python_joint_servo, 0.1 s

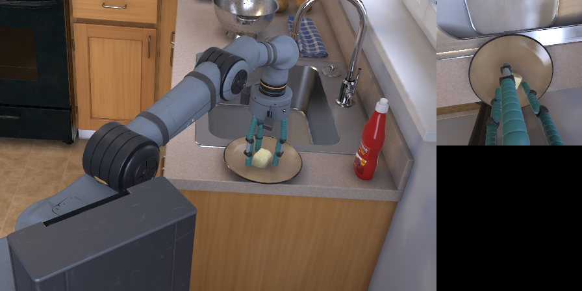R joints 68 5 72 36 -25 85 -98, 269 -640 945, 0 0 -100, 0 -100 0, 65. Torso joints 848. Base. Camera -608 271 1871, 61 -53 -58, -60 -79 9
arm.servo_j([1.189, 0.088, 1.263, 0.624, -0.430, 1.490, -1.709])
arm.gripper.move(0.065)
torso.move(0.848)
base.move(0.000, 0.000, 0.000)

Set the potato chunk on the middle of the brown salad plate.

arm.servo_j([1.196, 0.079, 1.221, 0.622, -0.451, 1.546, -1.728])
arm.gripper.move(0.100)
